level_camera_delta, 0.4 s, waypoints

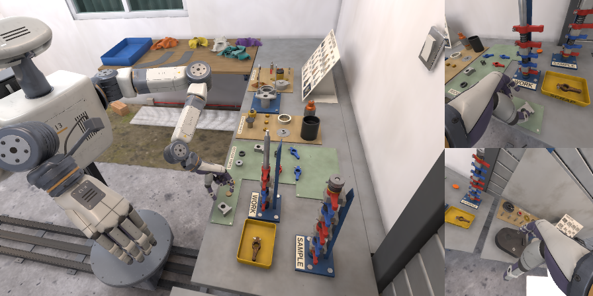R -221 430 257, 0 100 0, 88 0 -48, 96, tips 15 -12 123, 21 106 124, 4 106 125, -13 107 122, -28 104 102. L -62 736 575, 22 87 -44, -90 0 -44, 34, tips 16 -13 124, 15 -81 125, 6 -44 74, -10 -41 66, -21 -40 59. Camera 833, -6 67 74, 100 9 0

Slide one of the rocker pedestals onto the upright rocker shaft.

R500500500 L494549497500500500501t500500500i500500500m500500500r500500500l500500500
